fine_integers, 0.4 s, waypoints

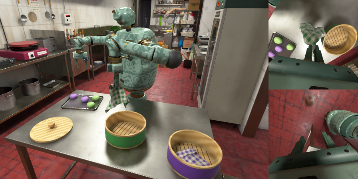R 385 -301 146, -1 0 -100, -97 24 1, 60. L 387 359 217, -1 0 -100, 26 96 0, 9. Base. Camera 749 1080 554, -50 -76 -42, -84 55 1
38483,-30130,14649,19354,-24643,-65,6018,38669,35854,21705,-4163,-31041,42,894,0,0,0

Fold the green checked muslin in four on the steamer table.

38527,-30197,14606,19352,-24641,-73,6018,38706,35798,21707,-4157,-31033,30,481,0,0,0
